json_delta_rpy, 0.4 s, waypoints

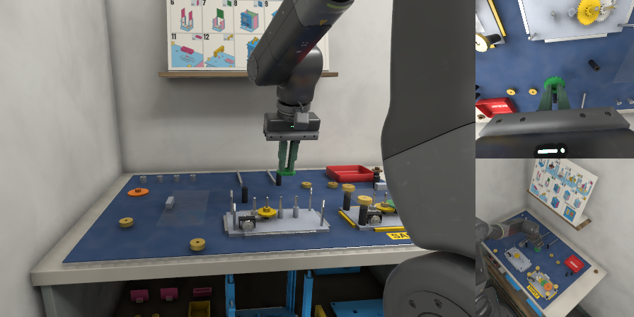R 492 202 890, 24 9 -97, -34 94 0, 10. Base. Camera -165 143 1074, 94 25 -25, 26 -97 0

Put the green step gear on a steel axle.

{"arm": {"position": {"x": -103.2, "y": -3.3, "z": 1.5}, "rotation": {"roll": 0.1, "pitch": 0.3, "yaw": 0.0}, "grip": 0.00}}
